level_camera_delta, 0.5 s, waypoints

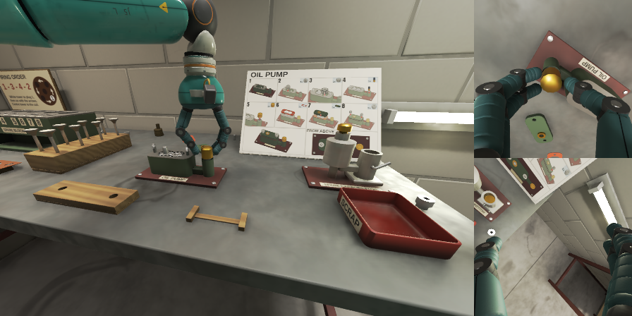R 403 -113 283, 19 82 53, 69 -50 53, 126, tips 0 -75 146, 12 74 147, -12 74 147. L -72 121 345, -1 100 1, -94 -1 -33, 28, tips 0 23 146, 12 -22 146, -12 -22 146. Base. Camera 1021, 0 39 92, 100 0 0

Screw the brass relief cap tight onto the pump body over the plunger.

R500500500t500500500i500500500m500500500 L500501500500506500478t500493500i500504500m500507500
